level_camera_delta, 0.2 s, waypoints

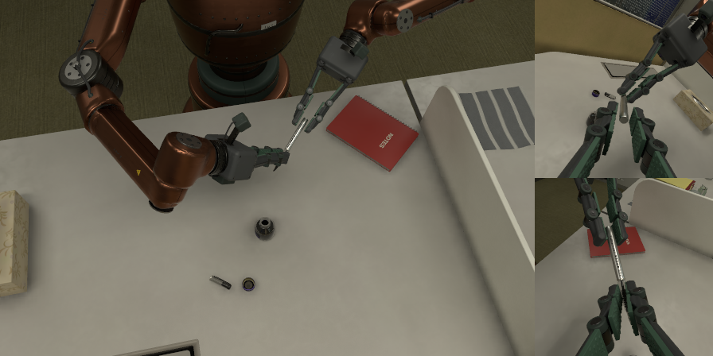R 37 900 531, 65 64 40, 71 -32 -63, 8. L 96 878 609, -52 38 -77, -85 -24 46, 20. Camera 1138, 1 88 47, 100 -2 0

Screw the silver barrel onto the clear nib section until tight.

R500500500500500500498 L500499500541469564500
